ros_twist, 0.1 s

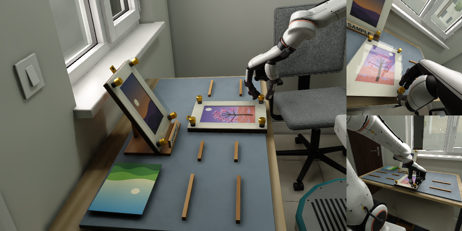R 467 -84 69, -2 0 -100, 84 -54 -2, 26, tips 22 42 177, 34 90 178, 9 90 178, -14 57 93, -30 56 85. Base. Camera 648 1109 632, 12 -88 -47, -99 -8 -10

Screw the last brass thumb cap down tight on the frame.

twist: {linear: {x: 0.000, y: 0.000, z: 0.000}, angular: {x: 0.00, y: -0.01, z: 0.76}}
gripper: {position: 0.027}
thumb: {thumb_x: 0.000, thumb_y: 0.000, thumb_z: 0.000}
index: {index_x: 0.000, index_y: 0.000, index_z: 0.000}
middle: {middle_x: 0.000, middle_y: 0.000, middle_z: 0.000}
ring: {ring_x: 0.000, ring_y: 0.000, ring_z: 0.000}
little: {little_x: 0.000, little_y: 0.000, little_z: 0.000}
cmd_vel: {linear: {x: 0.000, y: 0.000}, angular: {z: 0.00}}
